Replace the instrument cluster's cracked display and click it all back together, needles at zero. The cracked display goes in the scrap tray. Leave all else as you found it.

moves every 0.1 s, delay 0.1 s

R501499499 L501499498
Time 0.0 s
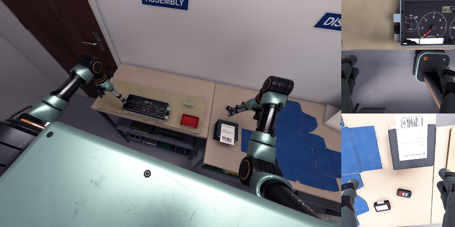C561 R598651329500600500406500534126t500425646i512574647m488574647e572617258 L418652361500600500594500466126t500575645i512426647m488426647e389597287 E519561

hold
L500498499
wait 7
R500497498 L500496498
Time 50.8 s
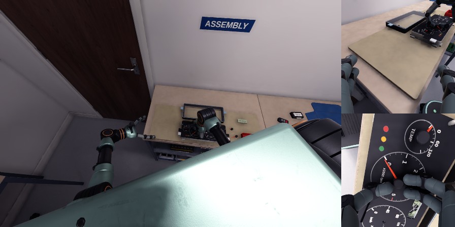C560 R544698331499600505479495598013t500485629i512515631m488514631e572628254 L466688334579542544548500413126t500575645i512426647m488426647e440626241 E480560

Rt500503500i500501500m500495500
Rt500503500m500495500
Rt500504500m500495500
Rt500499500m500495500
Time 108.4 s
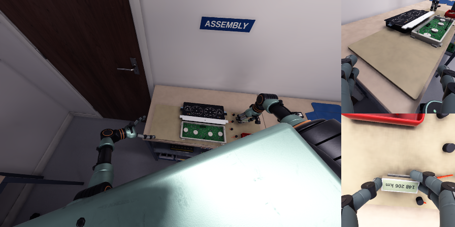C560 R625694349500600500400500498051t500465646i512528646m488539647e614599279 L465688334579542544548500413126t500575645i512426647m488426647e439626241 E480560

R487482497t500513497i500496499m500483497
R475490495t500514497i500495499m500483497
R462495493
R449498491t500511498i500499500m500485498
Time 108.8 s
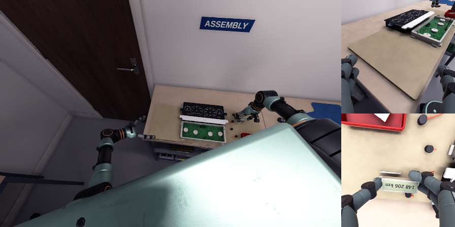C560 R615689347500600500400500498048t500466645i512524645m488539647e617596275 L465688334579542544548500413126t500575645i512426647m488426647e439626241 E480560

R441499490t500509498i500502500m500487498
R435498489501500501500t500508499i500503501m500488499
R431498488t500506499i500504501m500489499
R432499488t500507499
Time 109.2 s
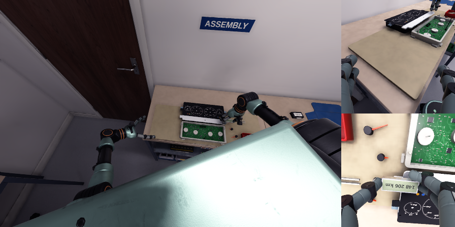C560 R588689343499600501400499498050t500466645i512526646m488539647e610607270 L465688334579542544548500413126t500575645i512426647m488426647e439626241 E480560

R435499490500499501500t500508499i500501500m500486498
R443499491t500509498i500499499m500485498
R450500492t500510498i500498499m500484498
R463504493
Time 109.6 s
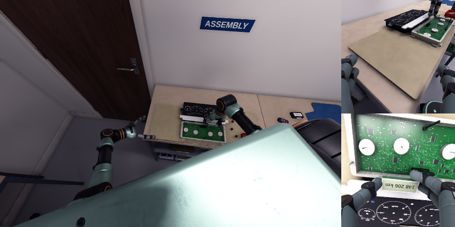C560 R562689340499600501400499497049t500466645i512526645m488539647e592620266 L466688334579542544548500413126t500575645i512426647m488426647e440626241 E480560

R479510495i500499500
R490513497
R497512498
R500508499501500500500m500487498
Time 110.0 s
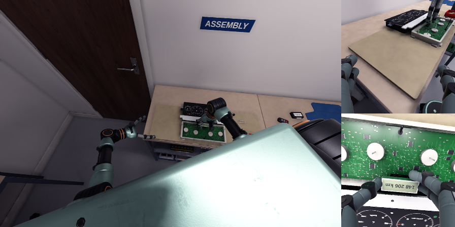C560 R556694339499600501400499497049t500466645i512525645m488539647e584624264 L466688334579542544548500413126t500575645i512426647m488426647e440626241 E480560

hold
Rt500509499i500501501
Rt500508499
R500499499i500501500
Rm500488499
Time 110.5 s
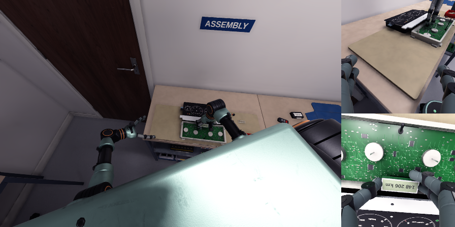C560 R556696339499600501400499497050t500466646i512526646m488539647e584624264 L466688334579542544548500413126t500575645i512426647m488426647e440626241 E480560

Rt500507499i500501500
R500500500
Rt500508498m500486498
R500499499
hold
Rt500509499i500499500m500485498
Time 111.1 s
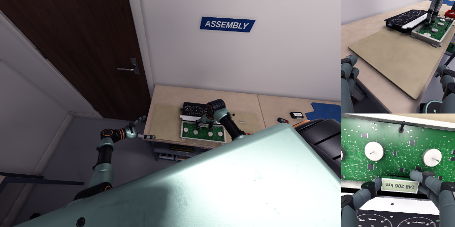C560 R557696339499600501400499497050t500466645i512527646m488539647e584624264 L466688334579542544548500413126t500575645i512426647m488426647e440626241 E480560

Rt500511498i500498500m500484498
R500501499
R499503499t500510498m500486498
R499504499t500509499i500501500m500487499
R499503499t500508499i500502500m500488499
